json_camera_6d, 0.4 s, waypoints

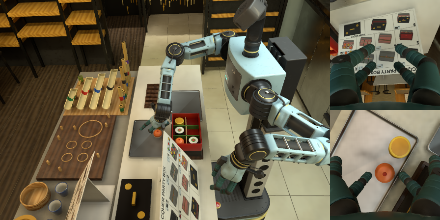R -47 88 1434, -17 38 91, 88 -36 31, 112, tips 18 -79 125, 19 80 124, -19 34 131, -19 -34 131. L 177 236 878, -29 64 71, -24 67 -70, 34, tips 19 25 131, 19 -25 131, -19 -25 131, -19 25 131. Base. Camera 1898, -5 -73 -68
{"right": {"position": [-0.047, 0.088, 1.434], "rotation": [-0.443, -0.853, 0.275, 0.881, -0.357, 0.311], "gripper": 0.112, "thumb": [0.018, -0.079, 0.125], "index": [0.019, 0.080, 0.124], "middle": [-0.019, 0.034, 0.131], "ring": [-0.019, -0.034, 0.131]}, "left": {"position": [0.177, 0.236, 0.878], "rotation": [0.927, 0.372, 0.038, -0.239, 0.668, -0.705], "gripper": 0.034, "thumb": [0.019, 0.025, 0.131], "index": [0.019, -0.025, 0.131], "middle": [-0.019, -0.025, 0.131], "ring": [-0.019, 0.025, 0.131]}, "base": [0.000, 0.000, 0.000]}

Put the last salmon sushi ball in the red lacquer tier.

{"right": {"position": [-0.047, 0.090, 1.436], "rotation": [-0.444, -0.852, 0.276, 0.879, -0.355, 0.320], "gripper": 0.112, "thumb": [0.018, -0.079, 0.125], "index": [0.019, 0.079, 0.125], "middle": [-0.019, 0.034, 0.131], "ring": [-0.019, -0.034, 0.131]}, "left": {"position": [0.177, 0.237, 0.878], "rotation": [0.927, 0.372, 0.038, -0.239, 0.668, -0.705], "gripper": 0.034, "thumb": [0.019, 0.025, 0.131], "index": [0.019, -0.025, 0.131], "middle": [-0.019, -0.025, 0.131], "ring": [-0.019, 0.025, 0.131]}, "base": [0.000, 0.000, 0.000]}
